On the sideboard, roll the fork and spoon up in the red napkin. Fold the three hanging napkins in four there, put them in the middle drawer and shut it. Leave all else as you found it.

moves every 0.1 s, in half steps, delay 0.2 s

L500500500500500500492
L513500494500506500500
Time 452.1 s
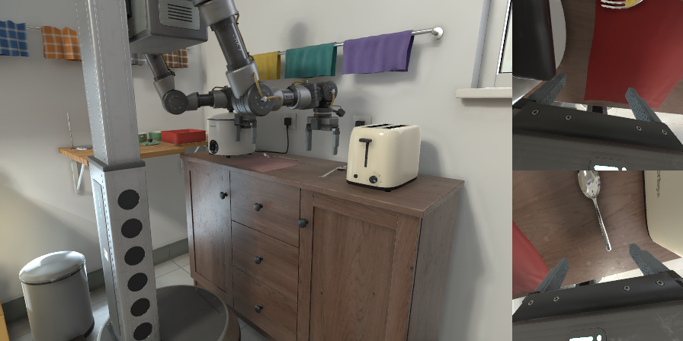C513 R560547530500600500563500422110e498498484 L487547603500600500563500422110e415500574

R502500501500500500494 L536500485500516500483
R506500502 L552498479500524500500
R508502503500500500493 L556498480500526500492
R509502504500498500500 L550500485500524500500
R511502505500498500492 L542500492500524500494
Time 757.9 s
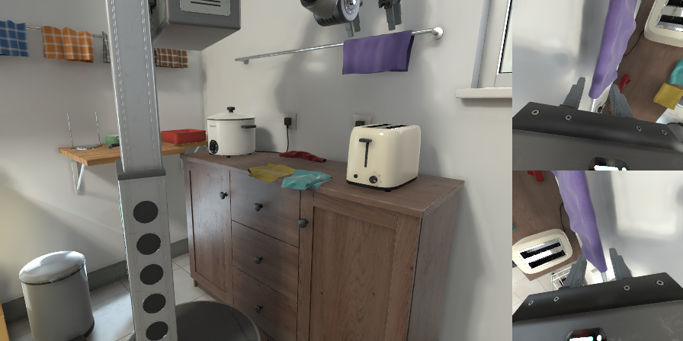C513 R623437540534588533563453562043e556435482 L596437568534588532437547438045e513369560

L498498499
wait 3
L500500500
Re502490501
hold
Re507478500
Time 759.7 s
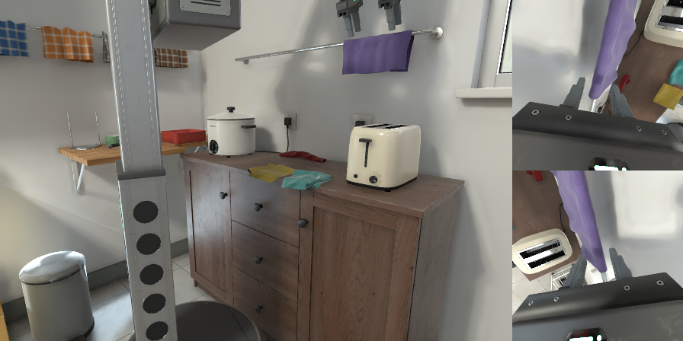C513 R623437540534588533563453562043e563419478 L596437568534588532437547438045e513369560

Re512448482
Re507454486
Re503454488
R498498499e502456494
Re497462493
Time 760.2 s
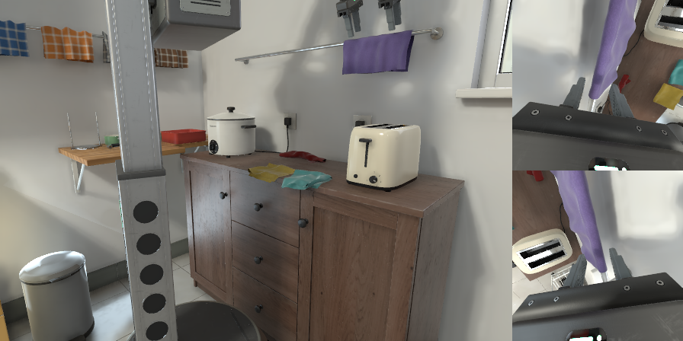C513 R623437540534588533563453562043e567405473 L596437568534588532437547438045e513369560

R498500499
hold
hold
hold
R503506502 L503508502500500500496
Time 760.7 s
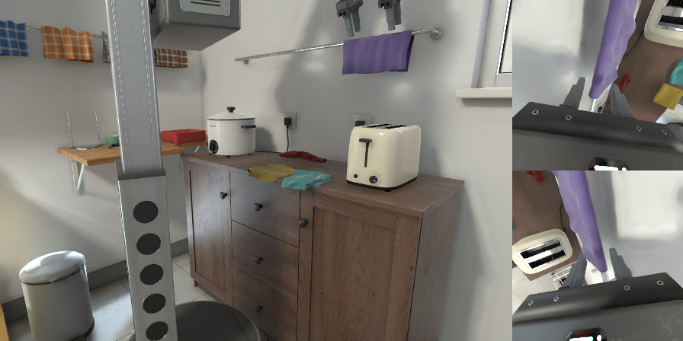C513 R623437540534588533563453562043e567398472 L596437568534588532437547438045e513369560

R506512506500500500495 L504514505500500500493
R507518507 L504518508
R507516507 L506516509
R504510505 L504510505
R502502501 L502502501502500501500
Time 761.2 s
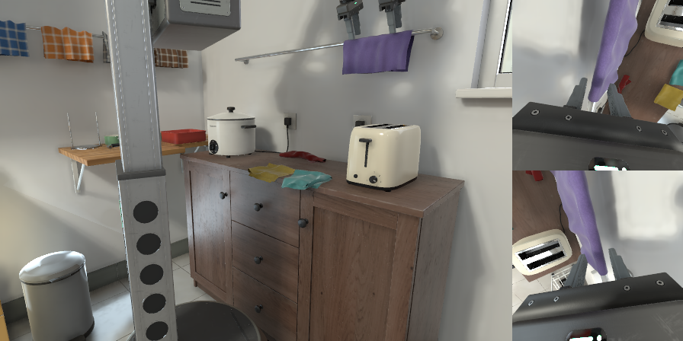C513 R625440541534588533563453562038e566399472 L597440569534588532437547438038e515372560

L498500499
hold
hold
hold
hold
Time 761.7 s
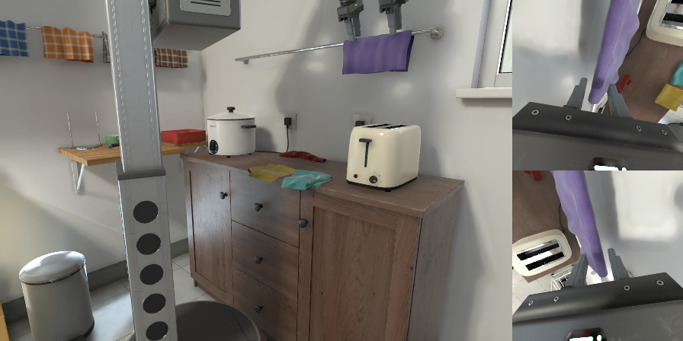C513 R625440541534588533563453562038e566399472 L598441569533588533436547439038e515372560

Re497490501
Re494476506
R498498499e491472506
Re490474508
hold
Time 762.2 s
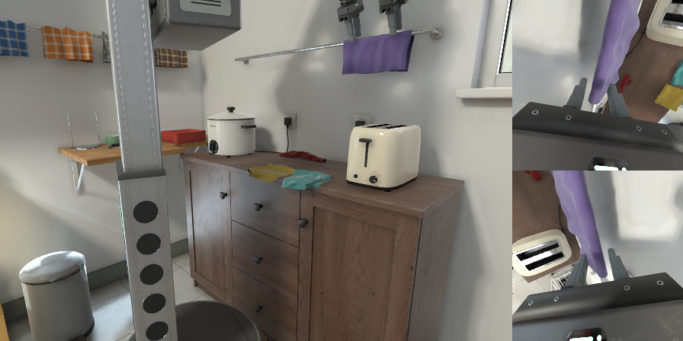C513 R625441542534588533563453562038e566397473 L598441569533588533436547439038e515372560

Re489480509
hold
Re491482511
hold
hold
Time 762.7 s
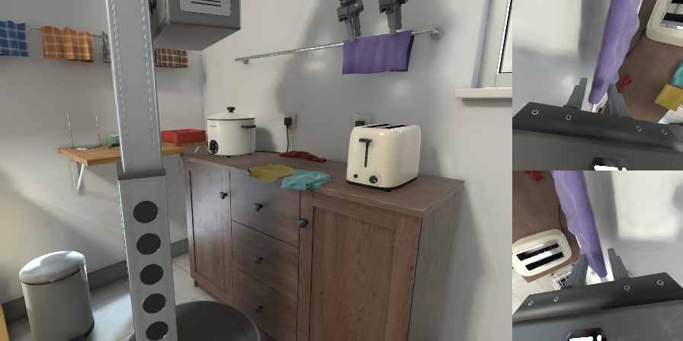C513 R625441542534588533563453562038e563392475 L598441569533588533436547439038e515372560

Re501492498
R500500500
Re504484491
hold
Re505482484
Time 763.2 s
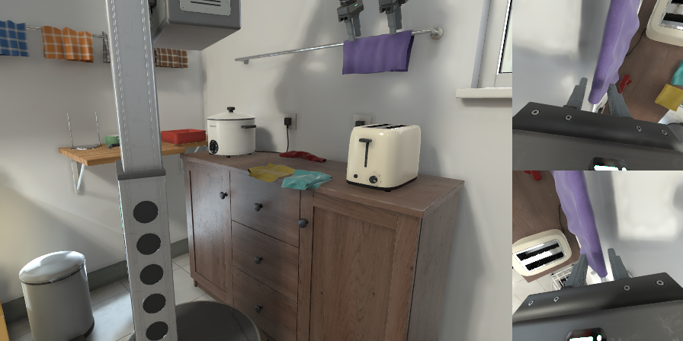C513 R625440542534588533563453561038e562390475 L598441569533588533436547439038e515372560

Re504478483
Re502476487
Re501478488
Re499474487
hold
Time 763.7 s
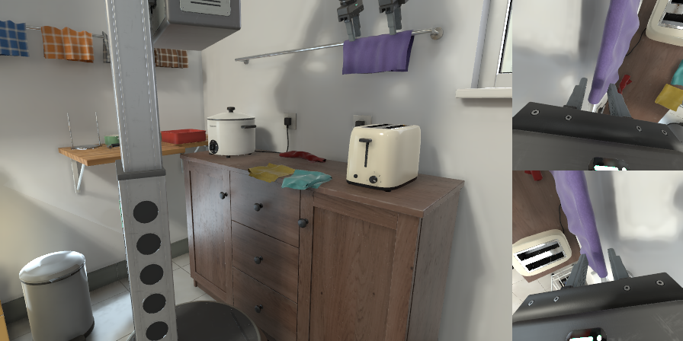C513 R625441542534588533563453562038e563385472 L598441569533588533436547439038e515372560

hold
hold
hold
R502506501500500500497 L502506501500500500497
R504512505500500500495 L505512503
R506516506 L506514506499500497495
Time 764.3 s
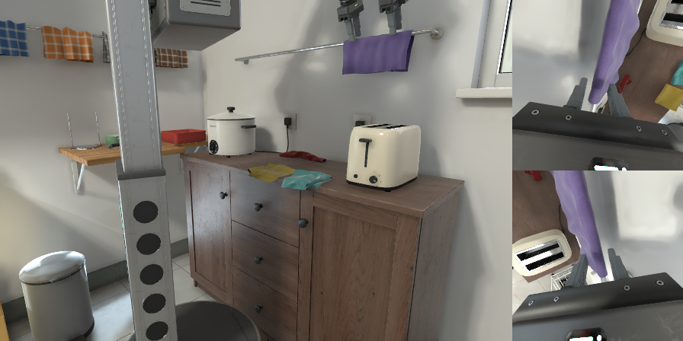C513 R625441542534588533563453562038e563382470 L598441569533588533436547439038e515373560

R506516506500500500496 L506514506499500497495
R506514506 L506514506
R504512505 L506514506
R502508504
hold
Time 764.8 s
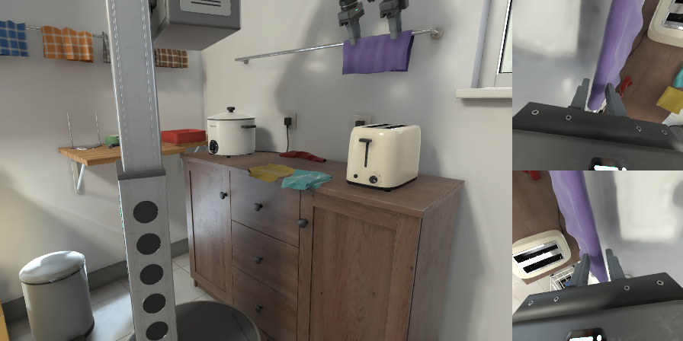C513 R626445543533588533563453562030e563385472 L599445571534588533437547438030e516375561

hold
hold
hold
R501500498500500500496 L500500500500500500496
hold
R498500499
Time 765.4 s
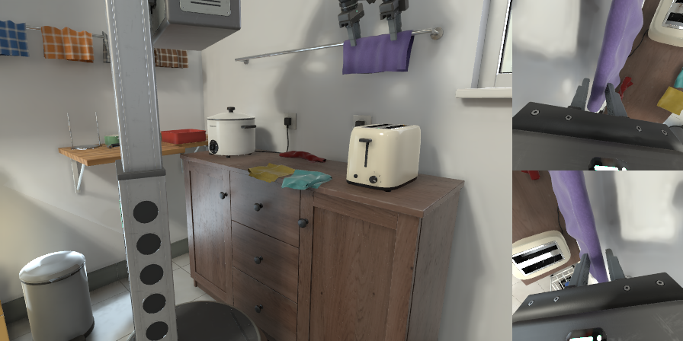C513 R627445543534588533563453562030e562386474 L599445571534588533437547438030e516376561

R498500499500500500496 L498500499500500500496
hold
R500498500500500500496 L500500500500500500496
L500500500
R499500502500500500496 L500500500500500500496
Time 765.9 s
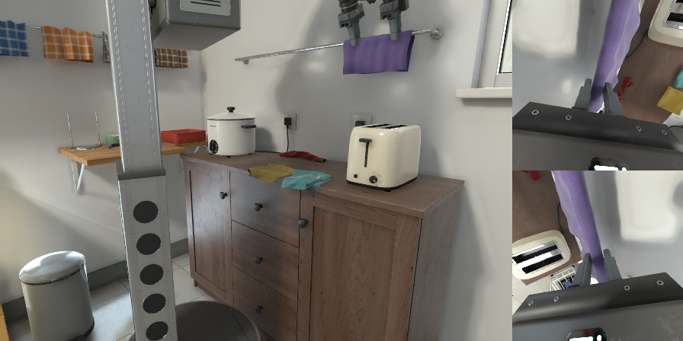C513 R627445543534588533563453562020e562386473 L599445571534588533437547438020e516376561

hold
hold
hold
hold
hold
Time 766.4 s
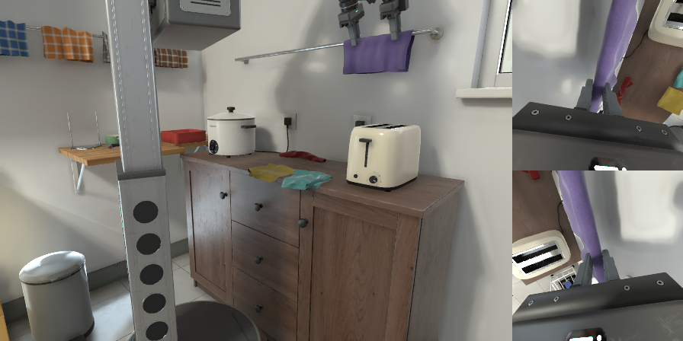C513 R627445543534588533563453562019e562386474 L599445571534588533437547438019e516376561

hold
hold
hold
hold
R500498500 L498498499
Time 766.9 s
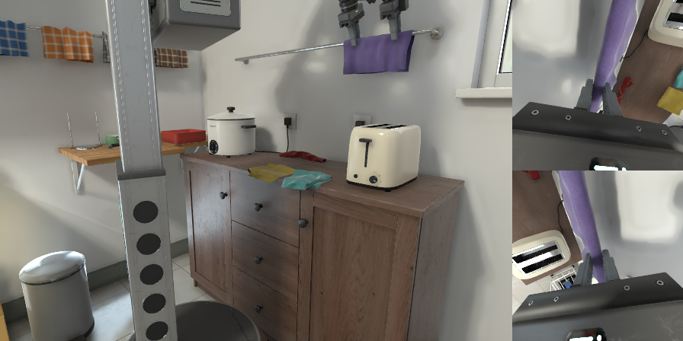C513 R627445543534588533563453562019e562386474 L599445571534588533437547438019e516376561

R498496499 L498496499
R497494498 L498494499
R497492498 L497492498500500500506
R498492496500500500506 L497492498
R497492498 L497492498
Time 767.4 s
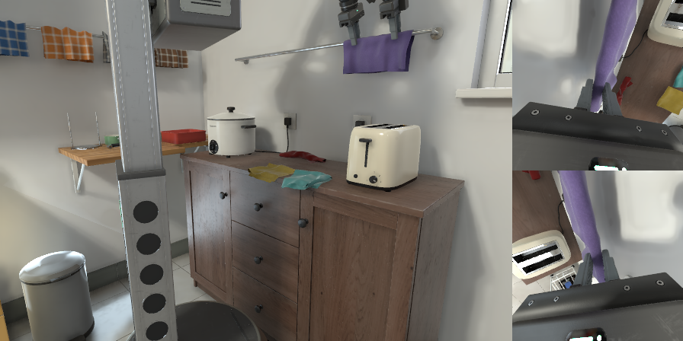C513 R626445543533588533563453562019e563385473 L599445571534588533437547438018e516375561

R497492498 L497492498
R497490498 L497490498
R497490498 L497490498
R497490498501500498506 L497490498
L497492498
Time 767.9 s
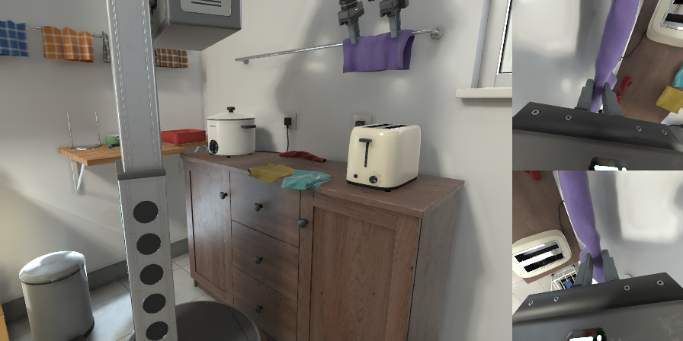C513 R626443542533589532563454562018e563384472 L599444570534588532437547438018e516374561

R500498500502500501506 L498496499500500500506
R500500500501500503506 L499500502500500500506
R500498500500500500506 L500500500
R498498499 L498498499
R498498499 L500498500500500500506
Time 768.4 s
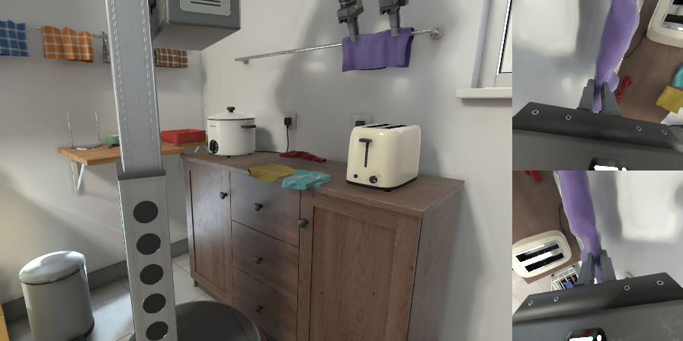C513 R625442542533588533563453562012e563383471 L598442570534588533437547438012e515373561

R498498499 L498498499
R498496499500500500506 L498498499499500502506
R498496499 L498496499
R498496499 L497496498500500500506
R498494496 L497494498500500500506
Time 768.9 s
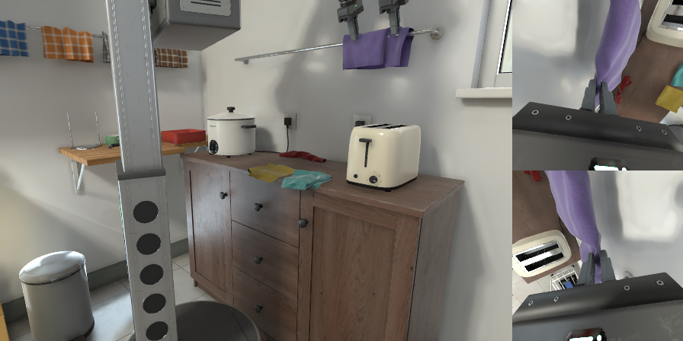C513 R625441542534588533563453562011e563382470 L598441570534588532437547438009e515373561

R496492495 L497494498500500500506
R497494498 L498496496500500500506
L499498497500500500506e499492494
hold
hold
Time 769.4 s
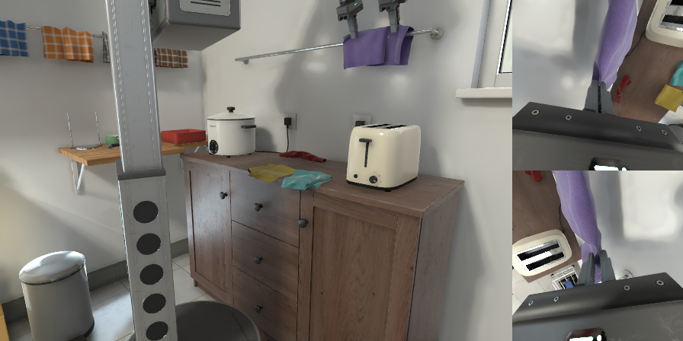C513 R624440541534588533563453562011e564381469 L597440569534588533437547438002e514372561

hold
hold
R499482497502500497490 L498482499504500498490
R498466496505500496500 L498466496506500494500
R494458494506500494500 L496460492507500493500
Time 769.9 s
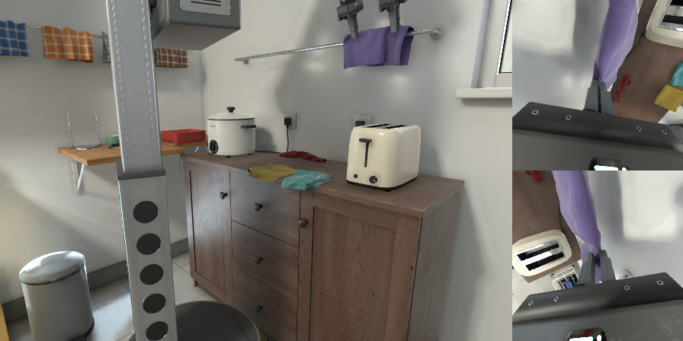C513 R625440541534588533563453562011e564381469 L597440569534588533437547438002e514371560

R491460492507500493500 L492460490507500493500
R489462491507500493500 L489462491506500494500
R489466491506500494500 L489466491506500494500
R489470491506500494500 L488470492507500493500
R488470490507500493500 L487470491507500493500
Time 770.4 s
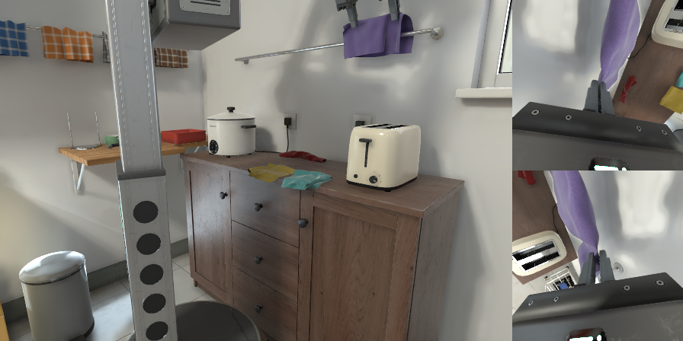C513 R623429539540583539560445558009e566374458 L596428567540583539440555442002e510363559

R481470485508502491500e506476454 L483470486508502491500
R473470482510504492500 L478470483509504489500
R468468476511504491500 L472468481509504489500
R464472474510504488500 L468470479509504489500e472464498
R461478472510504488500 L467480478512504489500e472460488
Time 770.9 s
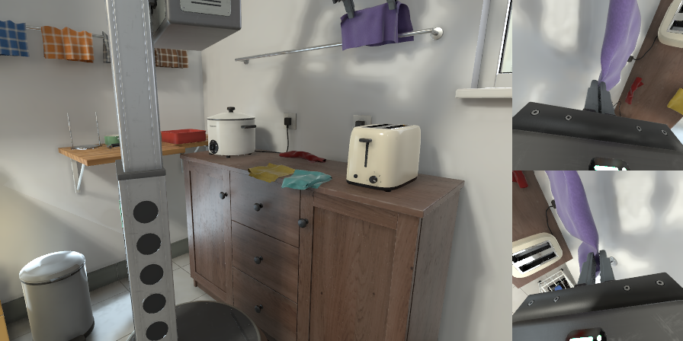C513 R617421535547576544556435552009e568369445 L590420563548576544445565448002e505356561

R458488472509504489500 L465488477511504491500e471462486
R457502471506508494500 L463502476506506494500e476472496
R455518470502510497500 L462516477502510497500e483484508
R451534472501510498500 L460534481502512497500
R448546473501510498500 L461546484501510498500
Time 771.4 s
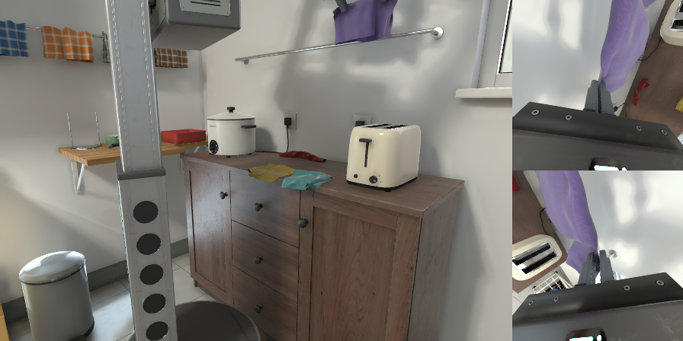C513 R607418528555569547553427544009e569366436 L582418557555569547447573456002e499349559

R450554474501512498500 L465554484501510498500
R457556479500512500500e496500524 L469556485501510498500
R462558482499510502500e486486532 L473558490499510502500
R467556485497510505500e485486533 L479556496497510505500
R467560488496510507500 L481560500496512507500
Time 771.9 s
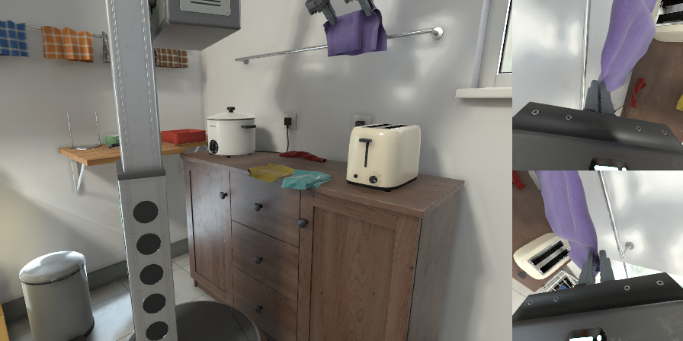C513 R594431521561567542556426537009e569367436 L572431553561567542445574462002e499350562

R468564493496510507500e491506547 L483564501496512507500
R473570494496510507500e485502552 L486570500497510505500
R476572493496510507500 L486572500498510506500e524548525
R477576495496510507500 L488576499497510508500e525556531
R481574497496510507500 L492574502496510507500e521552526
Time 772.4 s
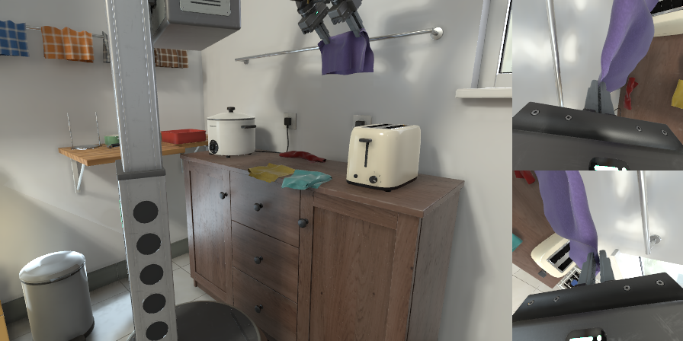C513 R586449519561572534563430534009e566366447 L568449553561571534438570465002e503358569

R488548499 L496546502e512530515
L497516501
hold
hold
L498498499
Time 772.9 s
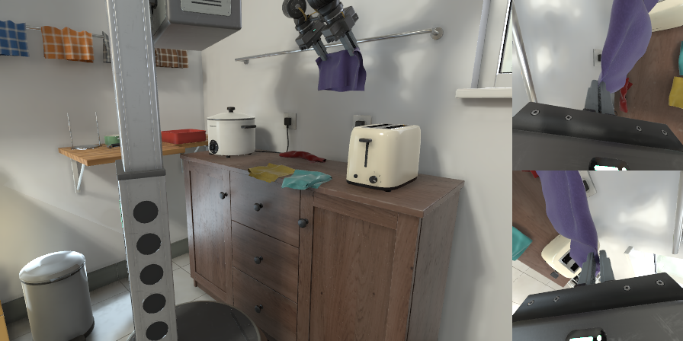C513 R583461518560575529567433532009e566373457 L567461553560574529433567467002e508368574

hold
hold
L502500504
hold
hold
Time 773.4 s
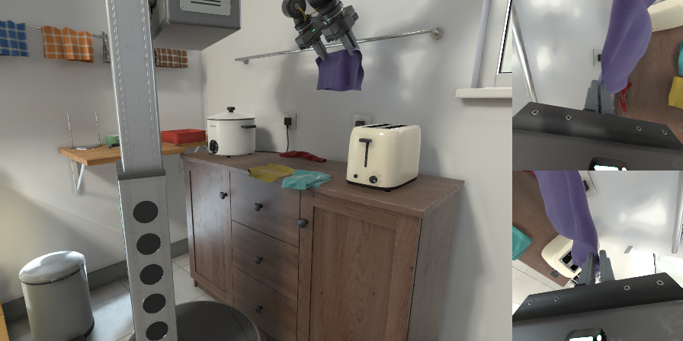C513 R583461518560575529567433532009e566373457 L566461553560574529433567468002e508368574

hold
R500500500 L498500499 B500500502
B500500511
B500500526
R498500503 L497500505 B500500542
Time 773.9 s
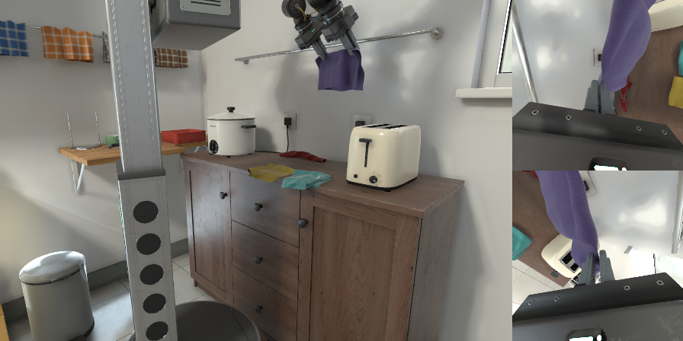C513 R583461518560574529567433532009e566373457 L566461553560574529433567467002e507368574

R496498507 B500500555
B500500564
R497498505 L497500505 B500500570
R497500501 B500500569
B500500566
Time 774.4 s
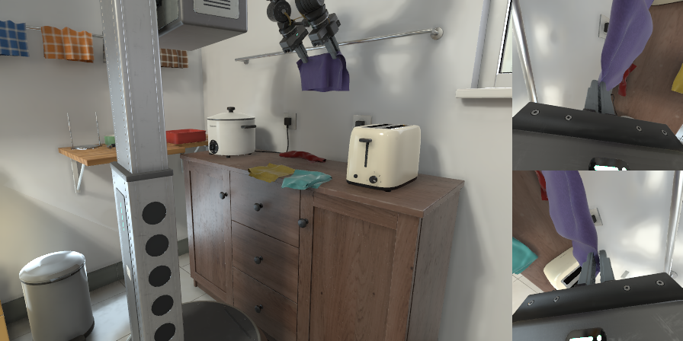C513 R572461544553575540560433544009e567373477 L549461576554574540441567455002e490368584

L501498496 B500500557
B500500545
B500500531
L502500497 B500500515
R505500496 L506500494
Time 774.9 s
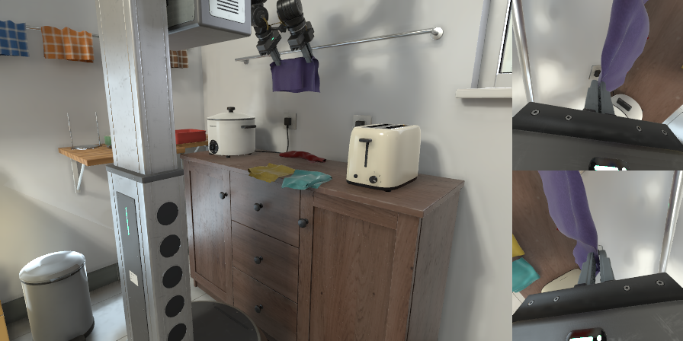C513 R553461570544575550549433556009e563373505 L524461596544574550451567444002e463368591

R506500494
hold
hold
hold
hold
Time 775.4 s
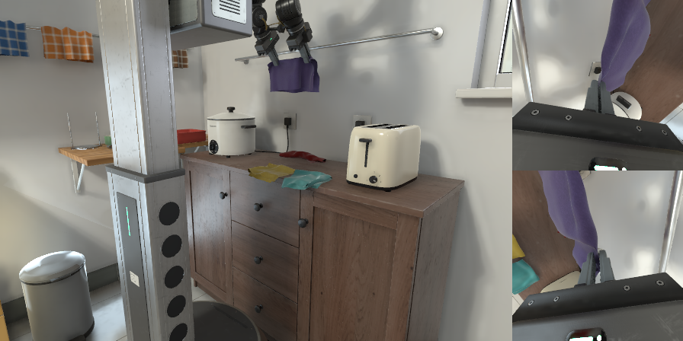C513 R553461571543575551548433557009e562373508 L523461596543574551452567443002e461368592

hold
hold
hold
hold
hold
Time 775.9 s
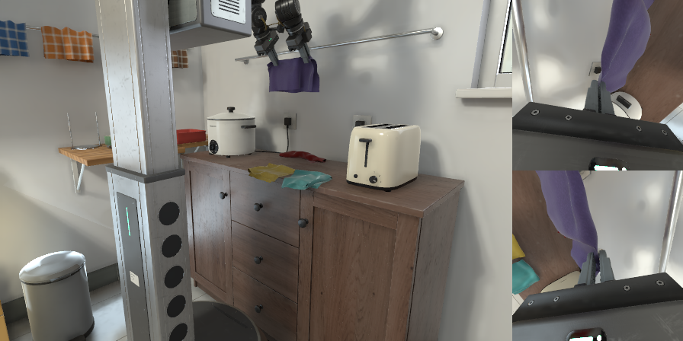C513 R552461571543575551548433557009e562373508 L523461596544574551452567443002e461368592

hold
hold
hold
hold
R502538511497498498500 L504538512502504501500
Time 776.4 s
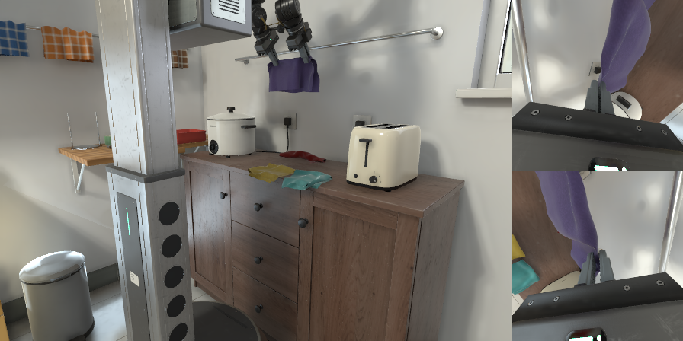C513 R552461571543575551548433557009e562373508 L523461596544574551452567443002e461368592

R505576522496496495500 L507576526502506501500
R506594530494496494500 L509594537501508503500
R507590533494496494500e490570537 L511590538501508503500e495590544
R505590529494494494500e488568533 L507588533502508501500e490596544
R502584523497494493500e487568527 L504584527503508502500e480600544
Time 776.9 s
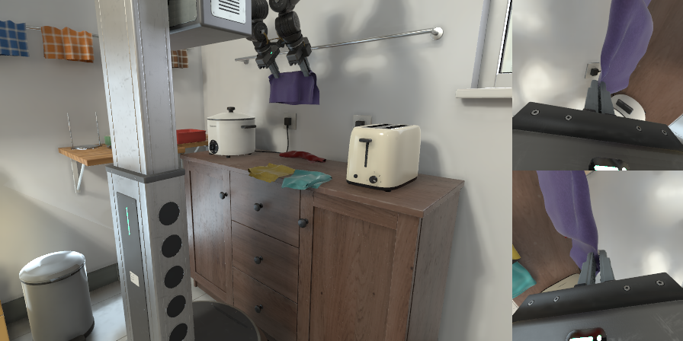C513 R554479577544575549544434561009e561387516 L525479603544575549448566446002e462384599

R501580520497494493500e485568526 L503582524503508502500
R503580521494494494500e493578517 L503582524502508501500e477588531
R505580522493494496500e499584509 L507580526502508501500e473582526
R505582522495494497500e496580507 L506582528501506503500e476578518
R502578523495494497500e496578502 L506578523501506503500e480576513
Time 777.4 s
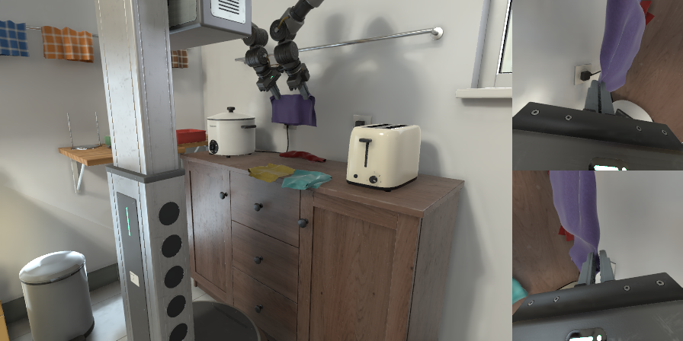C513 R554499582546575548538435566009e559403521 L526499609546575548443566451002e458403607

R501576520493494496500e492576502 L505574522501506503500e483568508
R500572519493494496500e487570501 L503572521501506503500e486564503
R500572519495492497500e487568498 L503572521501508503500e484566499
R501572517495492497500e481562500 L504572519501508503500e489560495
R502568516495494497500e478558500 L502566518501506503500e491554492
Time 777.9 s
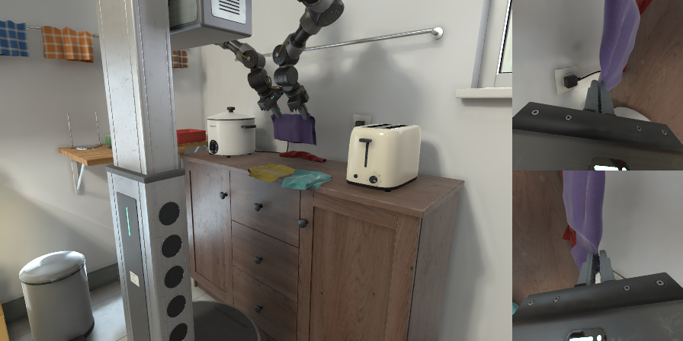C513 R555520588547576546532438571009e556424522 L528520616546576546439565455002e453423609

R499540512497496498500e487536498 L502540511e494534494
Le493514500
hold
hold
hold
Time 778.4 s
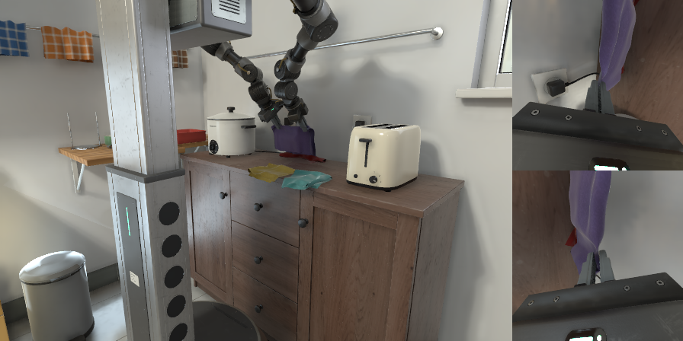C513 R555531591546576545527439575009e552435522 L528531619546577545436564457002e451435608

hold
hold
hold
hold
hold
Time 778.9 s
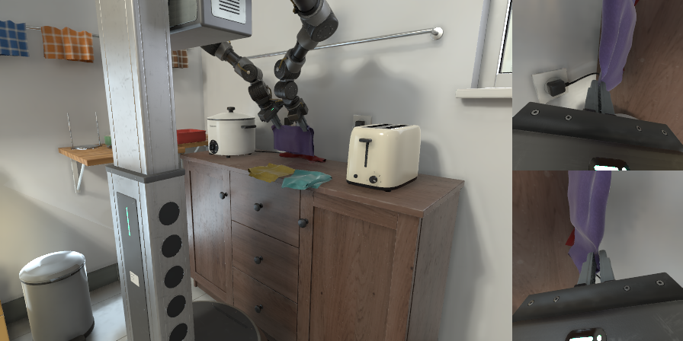C513 R555531591546576545528439575009e552435522 L528531619546577545436564457002e451435608

hold
hold
hold
hold
hold
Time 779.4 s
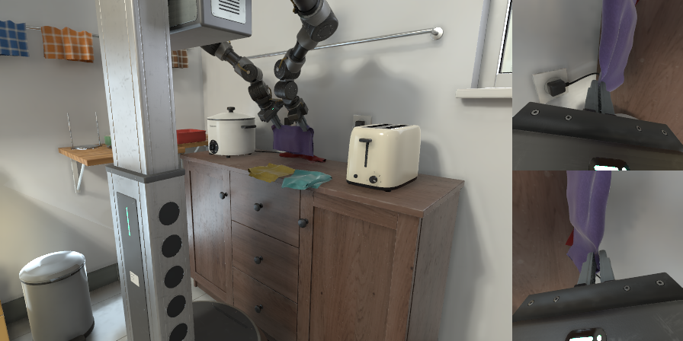C513 R555531591546576545528439574009e552435522 L528531619546577545436564457002e451435608

hold
hold
hold
hold
hold
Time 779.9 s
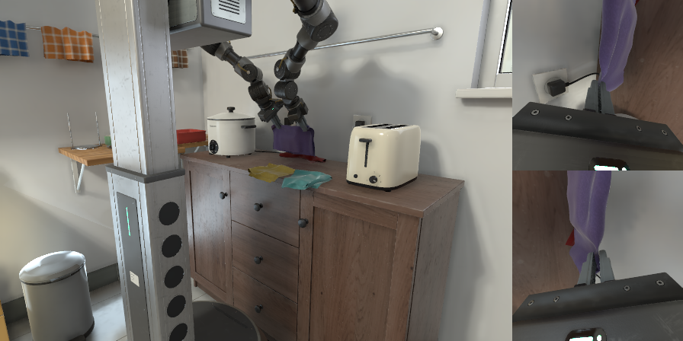C513 R555531591546576545528439574009e552435522 L528531619546576545436564457002e451435608

hold
hold
hold
hold
hold
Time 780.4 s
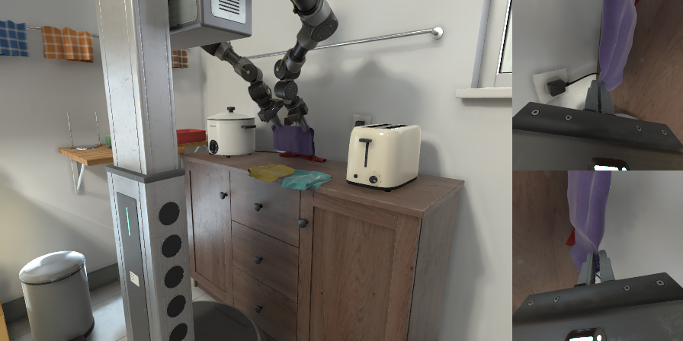C513 R555531591546576545528439574009e552435522 L528531619546576545436564457002e451435608

hold
hold
hold
hold
hold
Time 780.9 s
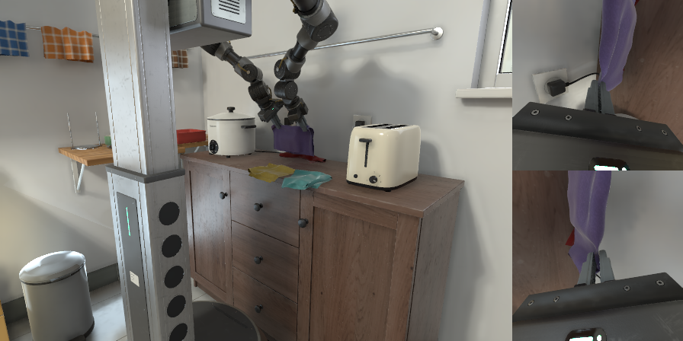C513 R555531591546576545528439574009e552435522 L528531619546576545436564457002e451435608

hold
hold
hold
hold
hold
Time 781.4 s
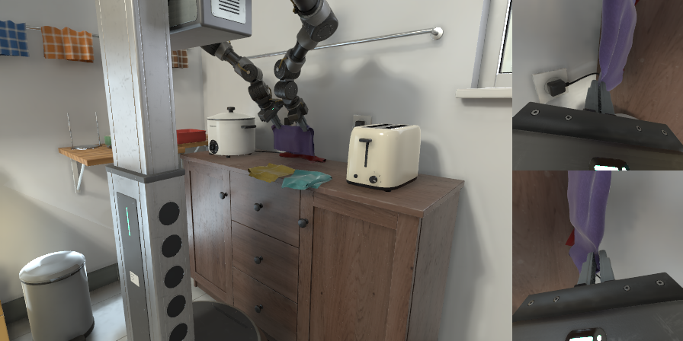C513 R555531591546576545528439574009e552435522 L528531619546576545436564457002e451435608

hold
R498514496499500502500 L497514498499500502500
R494528494e497526493 L494528494
R491532492499500502500e501532488 L492532490499500502500
R491526489499500502500e499528490 L489526491499500502500
R487522484e500520493 L486520486e488518499
R482514483499500502500 L482516481499500502500e479524503
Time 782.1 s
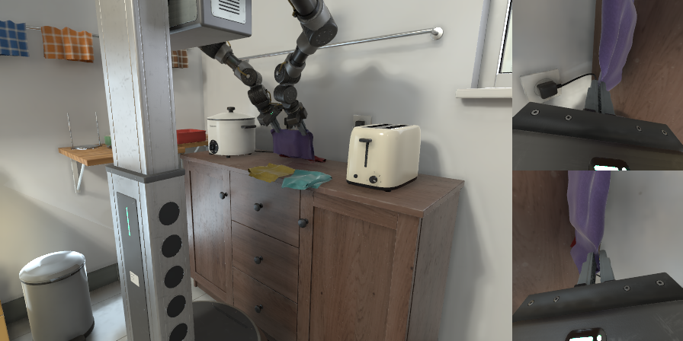C513 R554537589545577544528441575009e552441520 L527537618545578544435562456002e451438607

R474512478 L477512477
R472510474497500501500 L473510475
R473510472 L472510474499500502500
R474510473499500502500 L473510472
R474514473501502503500 L474512473
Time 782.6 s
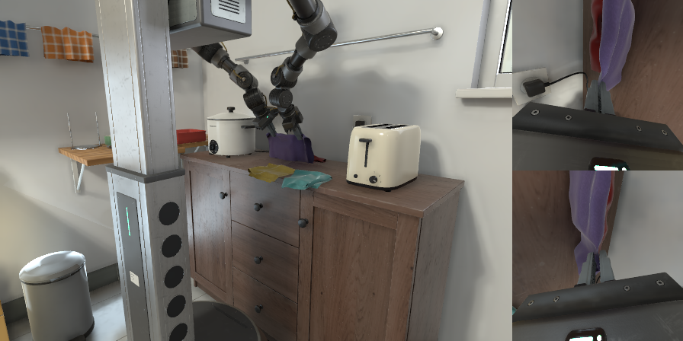C513 R548540584545578543529442576009e552443519 L521540612544578544435562456002e448442607

R474516473 L474516473498500499500
R473518475502504501500 L473518475
R475518476503504502500 L474518478
R477520477502504501500 L477520477500498500500e498512496
R480520480502504501500 L479520477
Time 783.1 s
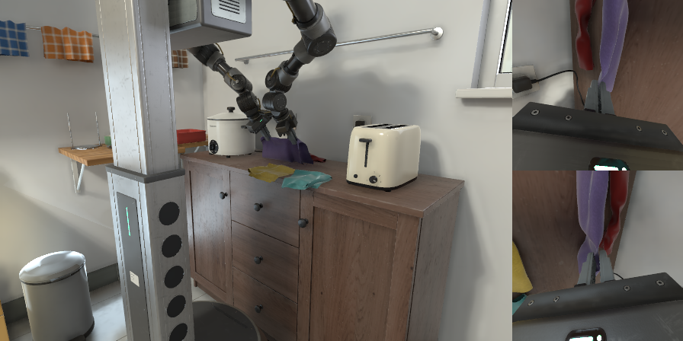C513 R540545577544579543532441574009e551449517 L513545605544579543435561455002e443446608

R482522481503504502500 L481522478498498499500
R482522483505506503500e491518496 L482524483499498497500e483526496
R484524485503506502500e488518497 L486524486499498497500e477532495
R484524487503506502500e489520495 L486524488499498497500
R491516492 L491514492
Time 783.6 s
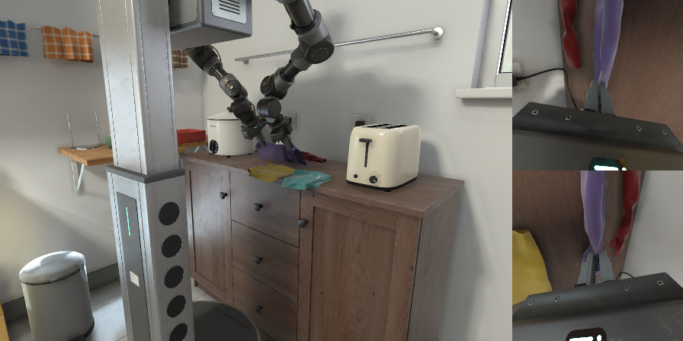C513 R536551572545578543536440571009e548455516 L508551600545578543437562453002e440452607

L498504496
hold
hold
hold
hold
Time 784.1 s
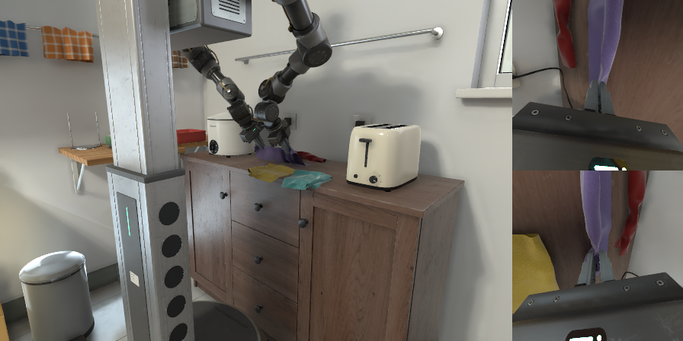C513 R535553571545578543538439570009e548456515 L507553599545578543437562453002e440454606

L498500499
R498498499
hold
hold
hold
